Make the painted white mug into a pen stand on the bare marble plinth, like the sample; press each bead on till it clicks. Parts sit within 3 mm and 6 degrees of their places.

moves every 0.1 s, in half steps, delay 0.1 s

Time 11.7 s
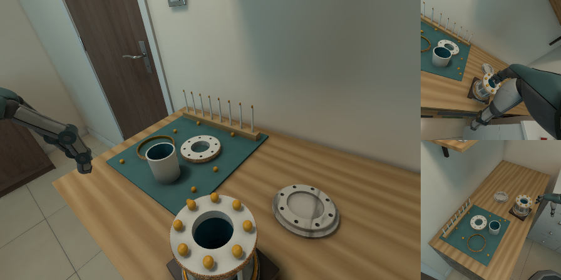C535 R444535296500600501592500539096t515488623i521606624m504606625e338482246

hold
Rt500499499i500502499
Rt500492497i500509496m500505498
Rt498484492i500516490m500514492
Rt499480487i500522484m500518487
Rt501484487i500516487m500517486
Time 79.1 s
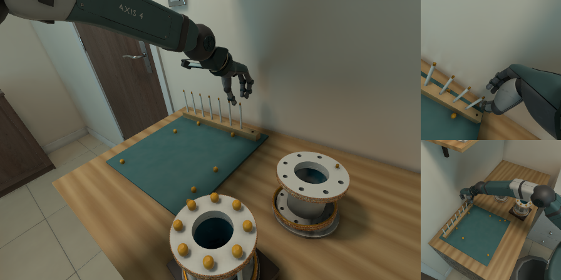C535 R513570409510599509572486568031t515524624i521570625m504570625e430489324

R500530503t500504500i500496500m500495500
R499522501t500504500i500496500m500495500
R499510499i500496500m500495500
Rt500504500i500496500m500495500
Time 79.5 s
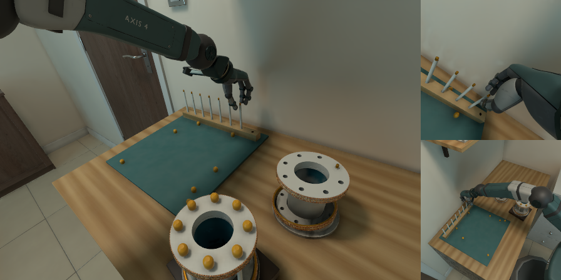C535 R513575409510599509572486569021t516529624i521565625m504563625e431492326

Ri500495500m500495500
Rt500504500i500495500m500495500
Rt499504500i500495500m500495500
Rt499504500i500495500m500495500
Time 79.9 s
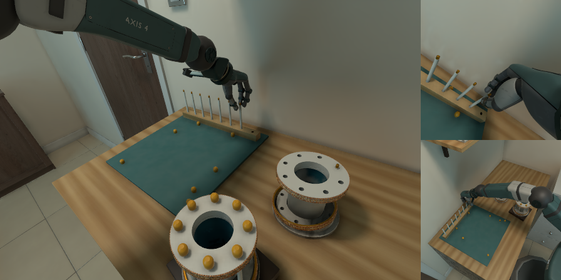C535 R513576409510599509572486569010t516533624i521559625m504557625e431492326

Rt500504500i500495500m500495500
Rt500504500i500495500
Rt500504500i500496500
Rt500501499i500499499
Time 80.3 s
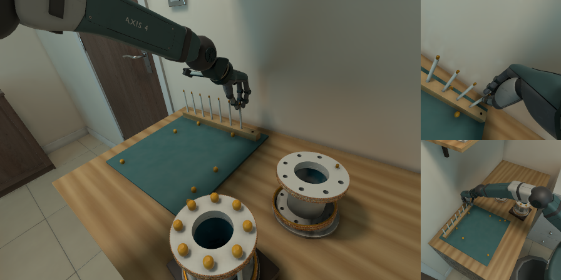C535 R513576409510599509572486569000t515537624i521553626m504551626e431492326

Rm500499499
R500498500
R500482500
R501462499
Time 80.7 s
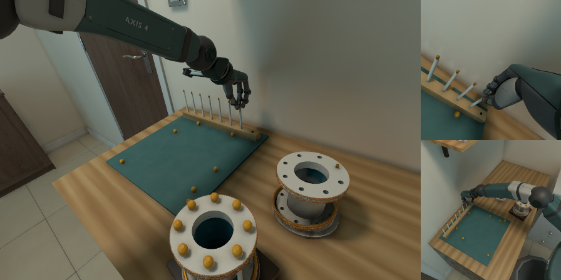C535 R513576409510599509572486569000t515537624i522553625m504551625e431492326

R502448493
R503444483500502500500
R512444458500506500500
R522446433500510500500
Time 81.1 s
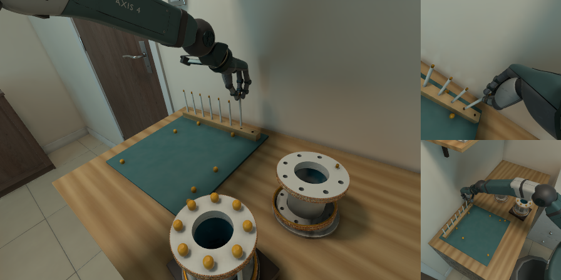C535 R513566407510599510572486568000t515537624i522553625m504551625e430487323

R525452416500512500500
R526458409500514500500
R526464406500514500500
R528468405499514501500
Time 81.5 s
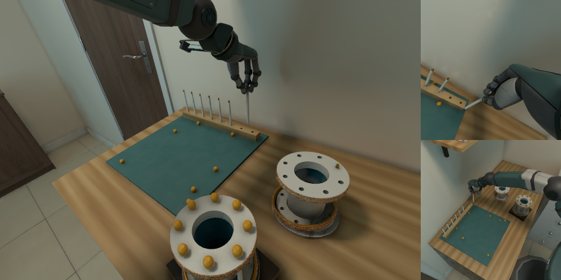C535 R518554388511599509578485560000t515537624i522553625m504551625e427474311

R529470403499514501500
R531468402500516500500
R529468403500516500500
R528468402499516501500
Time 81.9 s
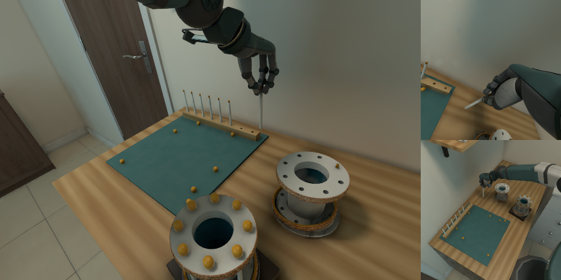C535 R523548370512599508584485552000t515537624i522553625m504551625e425468304

R529470400499516501500
R531470402500516500500
R529476406500516500500
R528482410499514501500
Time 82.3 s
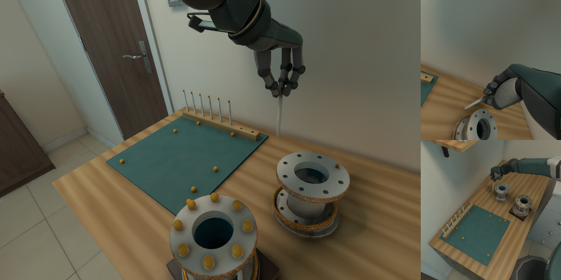C535 R530541347513599506590486540000t515537624i522553625m504551625e423462293

R523494423499512501500
R519506438500510500500
R512516461500506500500
R506520480
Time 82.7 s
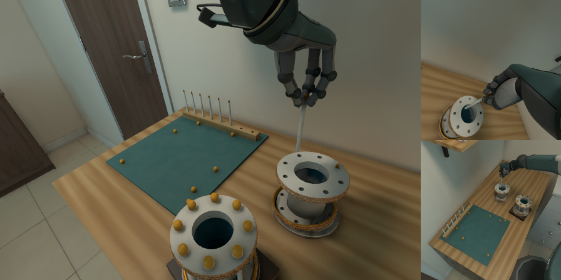C535 R534541332513599505594486532000t515537624i522553625m504551625e423462289

R503514492
R502506496500500500500
hold
hold
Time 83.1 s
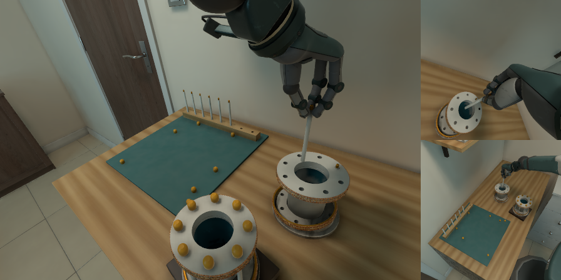C535 R534543331513599504594486532000t515537624i522553625m504551625e424462289

hold
R483506497497498500500
R468510492494494500500
R463510491493494501500
R469510494494494503500
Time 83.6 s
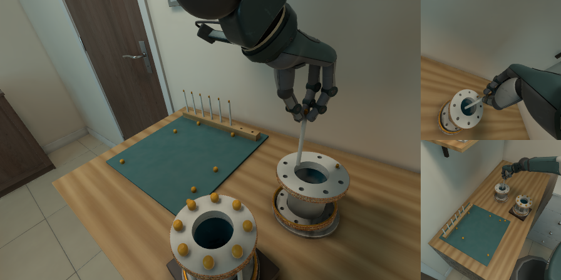C535 R531544330513599503593487534000t515537624i522553625m504551625e422461289

R480512497
R490514498499498501500
R494514500
R499514501
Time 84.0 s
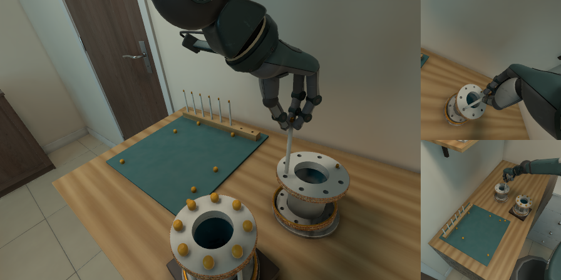C535 R526547329512599501592489537000t515537624i522553625m504551625e420459288

R500512500t501501500
R501510499
R501506499
R500502500t500501500
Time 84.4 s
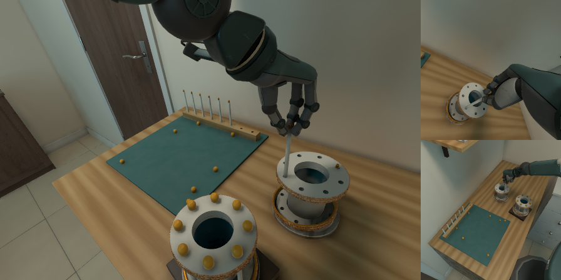C535 R526550329512599500592489537000t516537624i522553625m504551625e421460289

hold
hold
R500520500
R499544499
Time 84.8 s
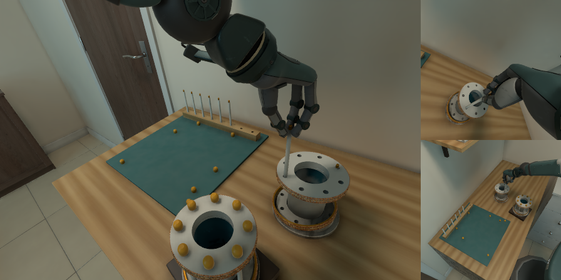C535 R526550329512599500592489537000t516537624i522553625m504551625e421460289

R499564499
R500572497
R501564499
R500552500
